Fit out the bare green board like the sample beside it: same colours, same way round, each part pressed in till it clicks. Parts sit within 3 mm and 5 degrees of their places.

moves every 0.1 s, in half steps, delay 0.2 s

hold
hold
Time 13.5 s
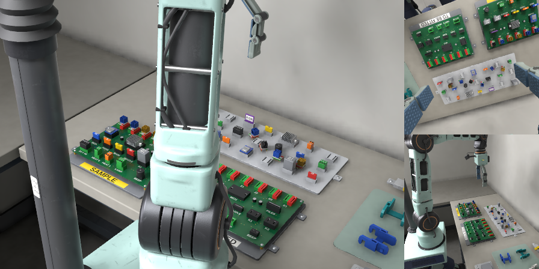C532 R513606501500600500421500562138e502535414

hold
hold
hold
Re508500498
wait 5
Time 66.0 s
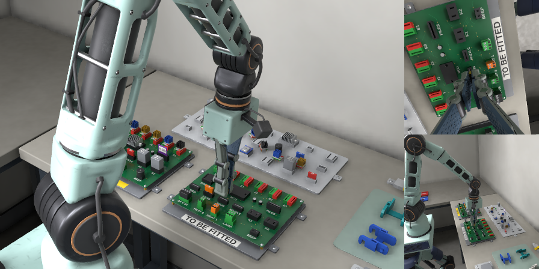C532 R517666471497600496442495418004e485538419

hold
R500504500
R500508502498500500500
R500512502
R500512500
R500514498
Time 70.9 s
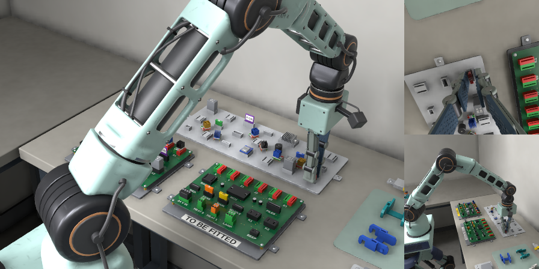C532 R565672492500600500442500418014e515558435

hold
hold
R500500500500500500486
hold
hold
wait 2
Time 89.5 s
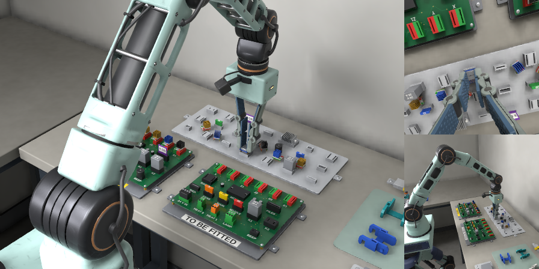C532 R531670516501600501418500558013e496555450

R459480447
R451488435
R451496431
R451498431
R455500439
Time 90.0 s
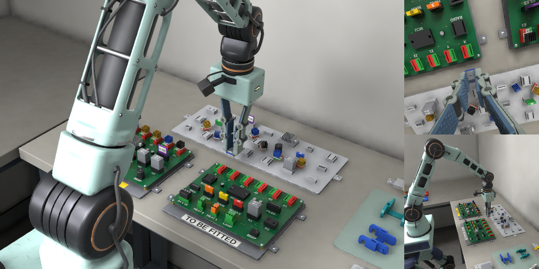C532 R521665503501600502418500558013e489546440

R463502449
R473504462
R484506476
R492506488
R496504494498500500500
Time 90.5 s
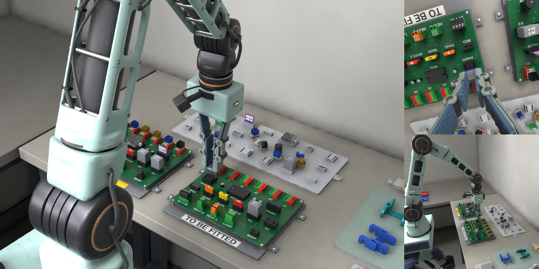C532 R511665489501600501418500558013e481540428

hold
R500502500
hold
hold
R502504500
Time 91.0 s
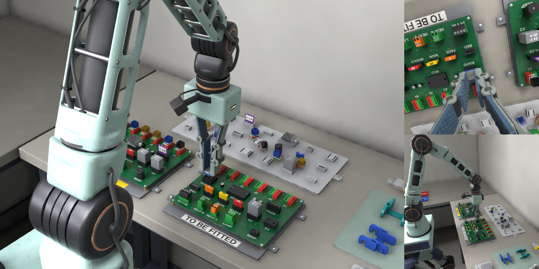C532 R510666488501600500418500558013e480540428

R502508500500500502500
R500510500
R500510500
R496508494
R494508492
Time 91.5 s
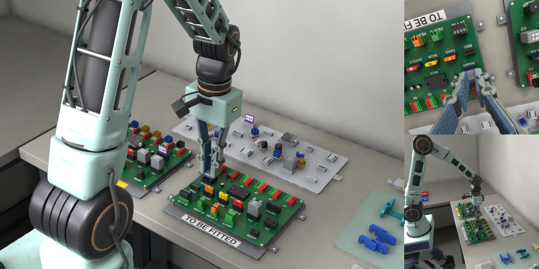C532 R511668488500600500418500558013e481540429

R496514496
R500520500
R500528502
R500530500
R500512500
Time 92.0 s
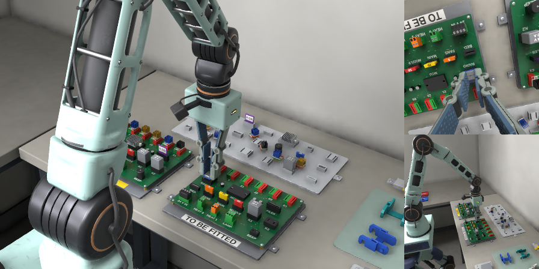C532 R510669488500600501418500558013e482540430

R500500500
R500496500
hold
hold
R500500500
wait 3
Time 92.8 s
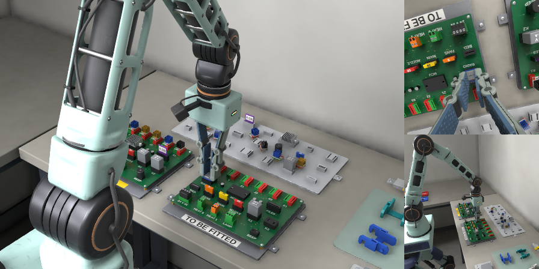C532 R511669488500600501418500558013e482541430

R500500500500500500521
hold
hold
hold
hold
hold
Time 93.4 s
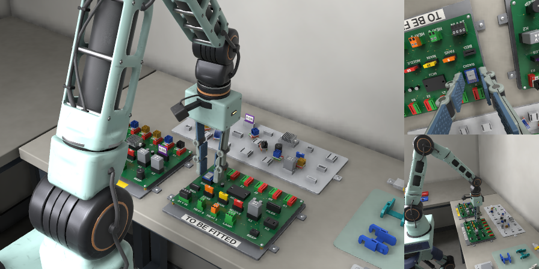C532 R511669488500600501418500558035e482540430

R504494502
R512480510
R526474524500506500500
R545482539500522500500
R559494553500538500500
R565500559500550500500
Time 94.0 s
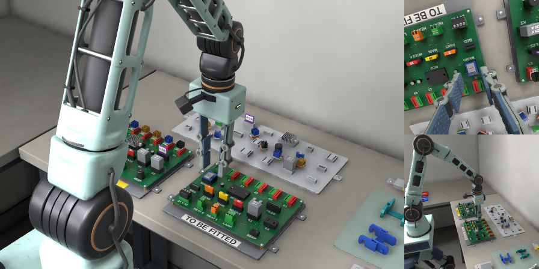C532 R512666490500600501418500558034e482541430

R567500561500560500500
R567500559500564498500
R567502559500568498500
R567502561502570498500
R567502561502572498500
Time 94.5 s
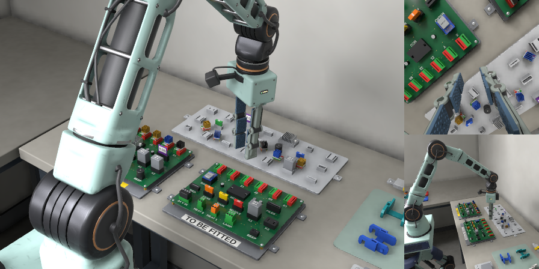C532 R529665505500600500451500587034e491549444

R567500561502572498500
R565502557502568498500
R557502549502564498500
R543504539500558498500
R528504528500550498500
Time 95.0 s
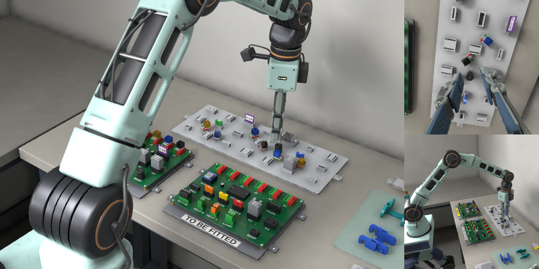C532 R549665522500600500522500598034e498563459

R518506518502536498500
R510504508502518498500
R506504502
hold
hold
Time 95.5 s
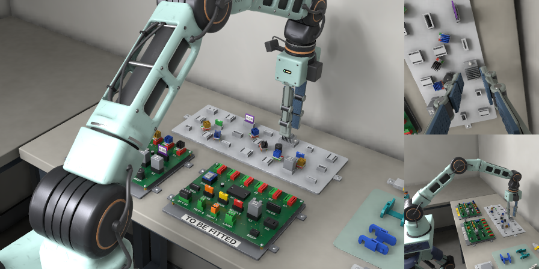C532 R557666529501600500557500582034e501572466

hold
R498514500500500502500
R500526500
R500526500
R500516500
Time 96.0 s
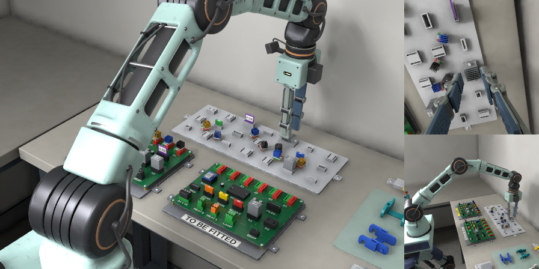C532 R557668529500600500557500582034e501572466

hold
R500502500
hold
hold
R500500500500500500482
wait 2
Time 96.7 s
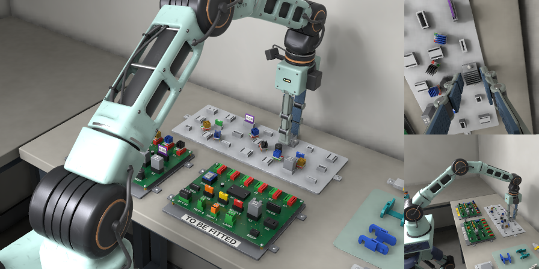C532 R557671529500600500557500582034e502574467

hold
hold
hold
hold
hold
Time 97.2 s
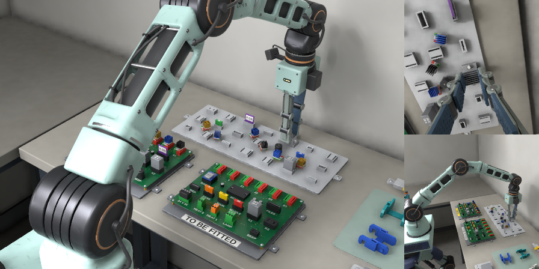C532 R557671529500600500557500582025e502574467

R500492500
R500482498
R494472488
R482468470
R469472452
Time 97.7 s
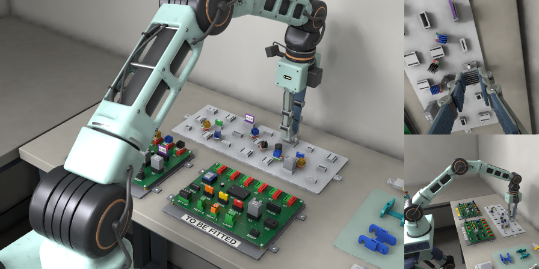C532 R557670529500600500557500582025e502573466

R461480439
R457488431
R457494431
R459498429
R459498429
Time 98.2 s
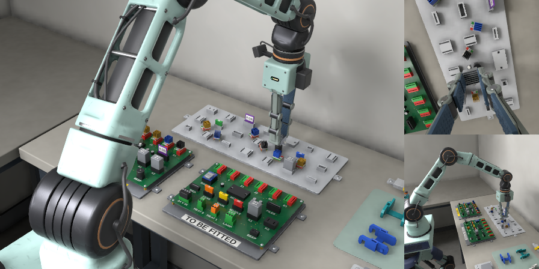C532 R547663514501600501557499582025e494558456

R457498429
R457500431
R457500431
R457500429
R459502435
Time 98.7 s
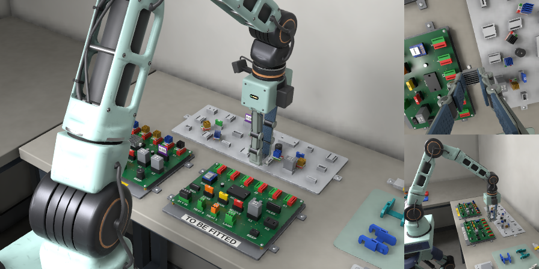C532 R536663494501600500557499582025e485547442

R465504442
R473508456498500500500
R482510470
R490510484
R496508494
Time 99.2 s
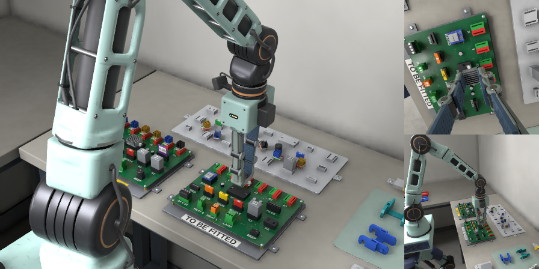C532 R527664480501600500557499582025e479540430

R500506498
hold
R500500500
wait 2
R500504500
R500508500
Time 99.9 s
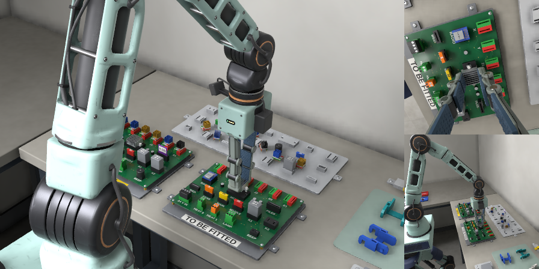C532 R525666478501600500557500582025e479540429

R500512500500500502500
R500512500
R500514500
R498516500
R500522500
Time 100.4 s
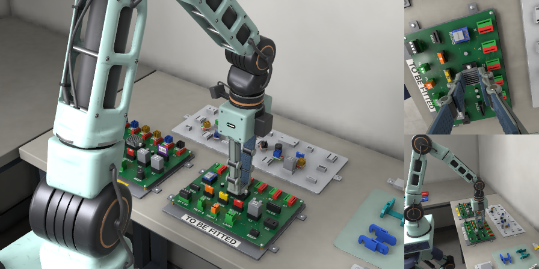C532 R525668478500600500557500582025e480540431

R500526500500500500500
R500512500
R500500500
R500496500
hold
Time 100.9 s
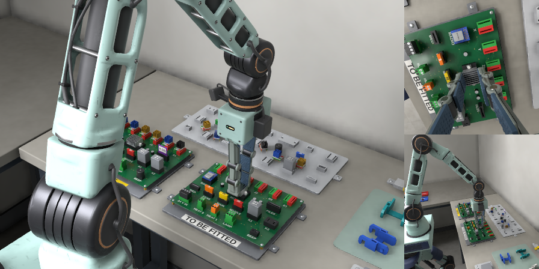C532 R525669478500600500557500582025e480541431

hold
R500500500
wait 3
R500500500500500500510
R500500500500500500508
hold
hold
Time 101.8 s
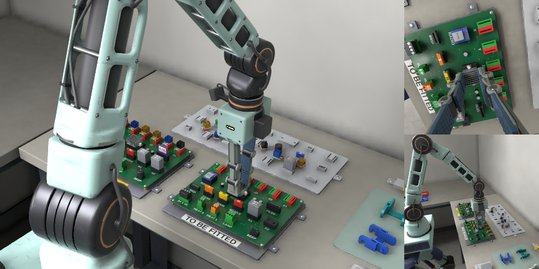C532 R525669478500600500557500582027e480541431

R500492502
R500474508
R502462524
R507468552
R511482576
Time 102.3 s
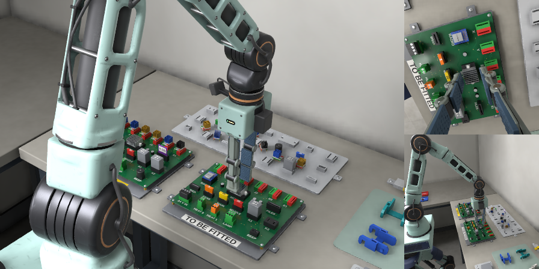C532 R525665479500600500557500582033e479540430

R511494586
R511498588
R511500588
R511500586
R511502586
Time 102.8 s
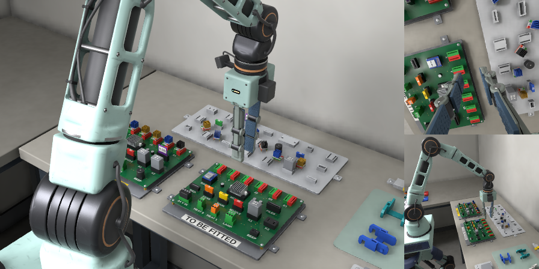C532 R528662498500600499557500582033e481545441

R511502586
R511500586
R511500588
R511502586
R511502582
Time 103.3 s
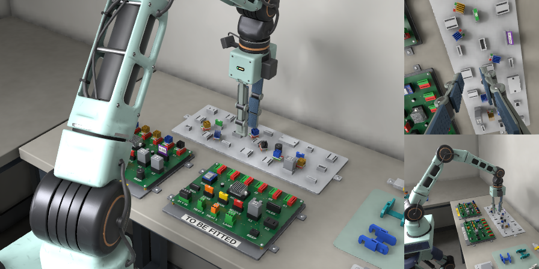C532 R531662524500600499557501582033e486556456

R511502572
R509502556
R507504538
R502506524
R502506512
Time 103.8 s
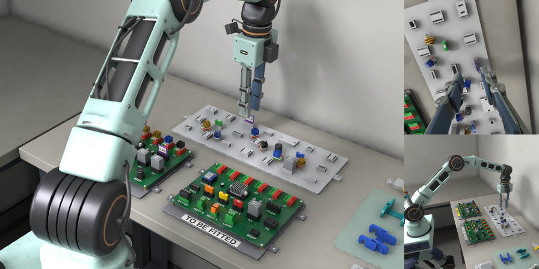C532 R534662543500600499557501582033e490570469

R502504506
hold
R500500500
hold
hold
R500520500500500500480
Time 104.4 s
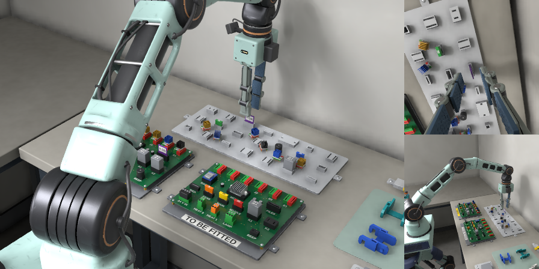C532 R535663545500600500557500582033e491574472

R500538500
R500536500
R500518500
hold
R500502500
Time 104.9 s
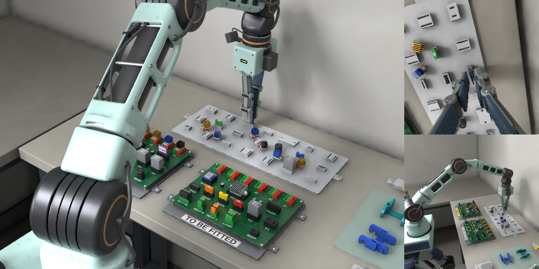C532 R535669545500600500557500582013e491575473

hold
hold
R500500500500500500487
hold
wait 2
R500494500
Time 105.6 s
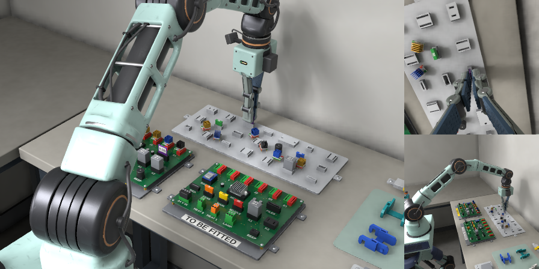C532 R535670545500600500557500582002e491575473

R500482500
R502470490
R504464472
R505468446
R509478420
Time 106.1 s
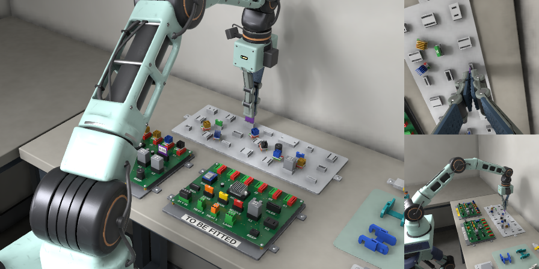C532 R535666544500600500557500582001e491573472

R511490406
R509496400
R509498402
R511498400
R511500400
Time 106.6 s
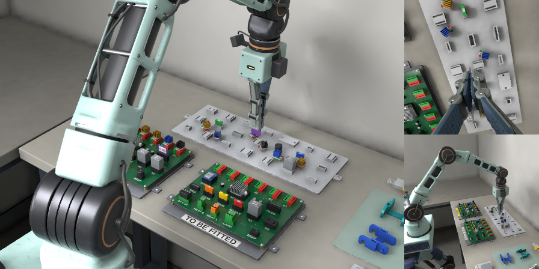C532 R537661520500600501557499582000e488558458

R509500400
R509498402
R511498402
R511500402
R511500406
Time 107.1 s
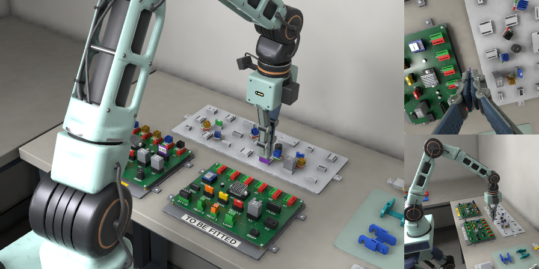C532 R539661496500600501557499582000e486546442

R509500416
R507502430
R505504446
R504504464
R502504478
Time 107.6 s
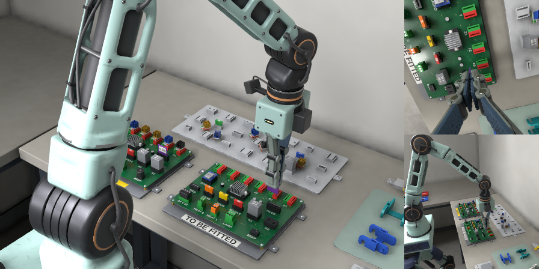C532 R541662470500600501557499582000e484541429

R500506490
R500504496
hold
hold
hold
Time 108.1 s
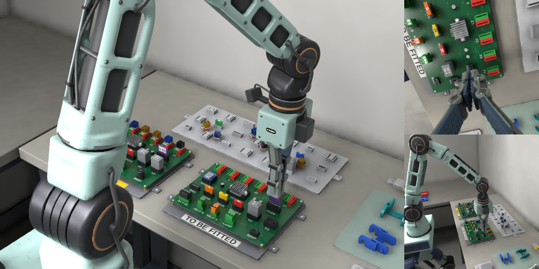C532 R542663466500600500557500582000e484540427

R500504502
R502510502
R500512500
R500512500
R500520500
R500528500
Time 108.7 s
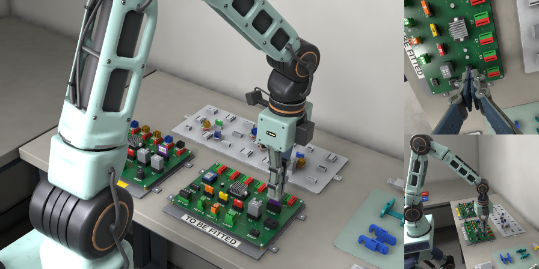C532 R542664466500600500557500582000e484540428

R500534500
R500536500
R500536500
R500534500
hold
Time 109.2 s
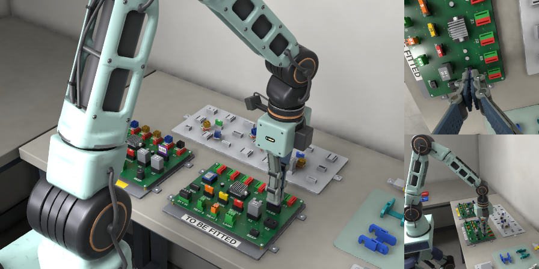C532 R542667466501600500557499582000e486541429

R500526500
R500512500
R500500500
R500496500
hold
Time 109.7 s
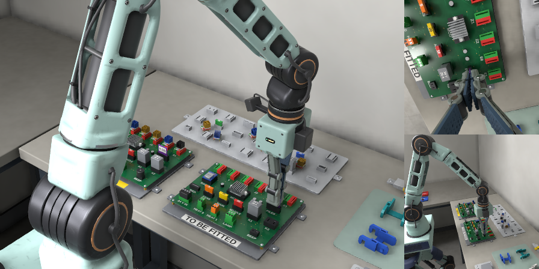C532 R542668466500600500557500582000e486541429

hold
R500500500
hold
hold
hold
R500500500500500500516
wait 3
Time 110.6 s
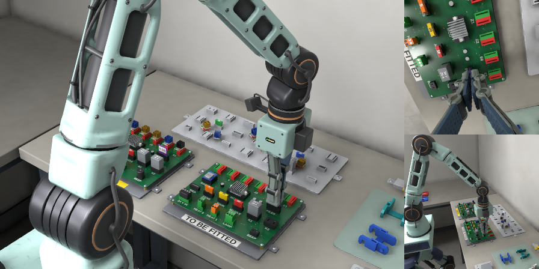C532 R542667466500600500557500582007e486541429

R500492500
R498472504
R492460516
R481468544500496500500
R471482570500492500500
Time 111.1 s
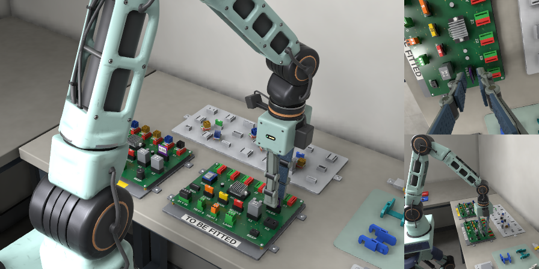C532 R542666466500600500557500582022e485540428

R465494584500488500500
R463500585500488500500
R461500587500486500500
R463500589500484500500
R463500589502484500500
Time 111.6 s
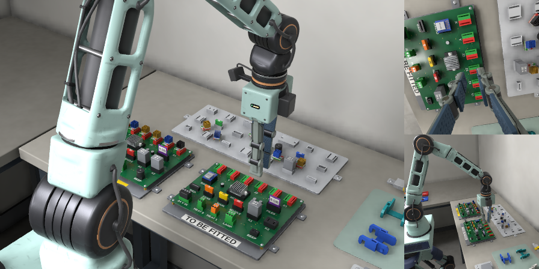C532 R535660482500600500552500586022e482542433

R461502589502484500500
R461502587502484500500
R463502587502484500500
R463504587502486500500
R467510580500486500500
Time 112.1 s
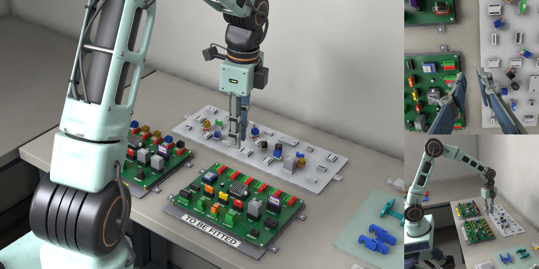C532 R525660506501600500539500592022e482547445

R471516566500486500500
R481520548502488500500
R486520530502490500500
R494518514502492500500
R498512506
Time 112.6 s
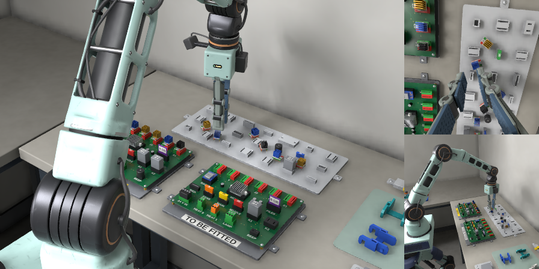C532 R516663528501600499525500597022e481555457

R500508500
hold
hold
hold
R502514500
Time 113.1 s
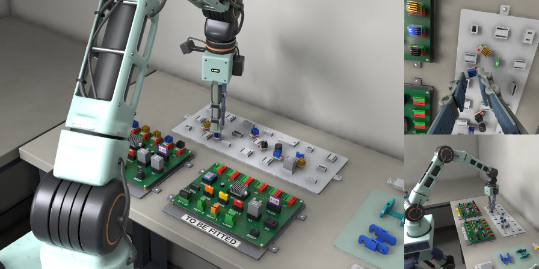C532 R515666530501600500521500598022e482557459

R502528500
R502526500
R500516500
hold
hold
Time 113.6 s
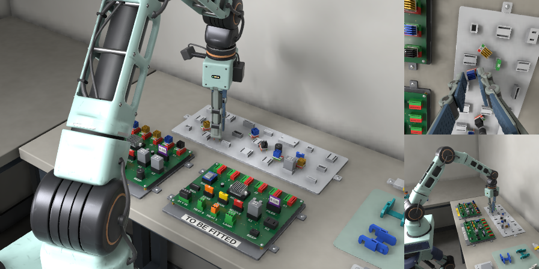C532 R515670530501600500522500598022e482558460

R500500500
hold
R500500500500500500485
hold
hold
hold
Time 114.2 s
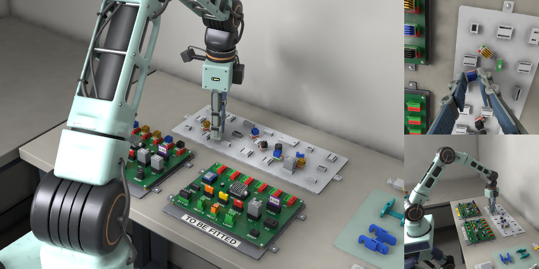C532 R515671530501600500522500598020e482558461

hold
hold
R500498500
R500488498
R500478496500496500500
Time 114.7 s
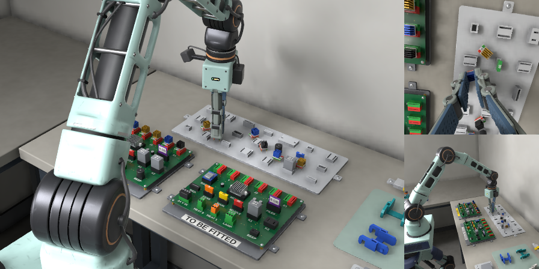C532 R515671530501600500522500598013e482558461

R500476490500482500500
R502480484500466500500
R502484480500454502500
R500486478500448502500
R502490474500440500500
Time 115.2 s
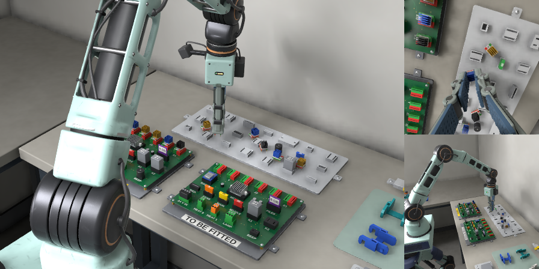C532 R515666528501600501508499600013e482555457

R502494474500434500500
R502496474500430500500
R502496474500426500500
R502496474500422500500
R502498472498422500500
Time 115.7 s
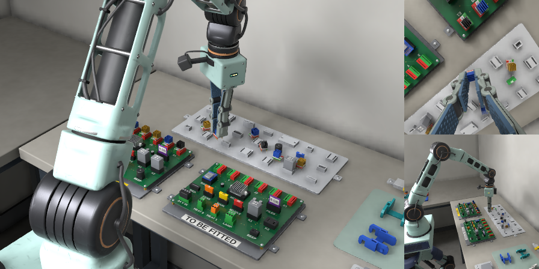C532 R516664520500600502446499584013e485551450

R502500472498420500500
R500500472500420500500
R502500472500418500500
R502498474500420500500
R502500474500422500500
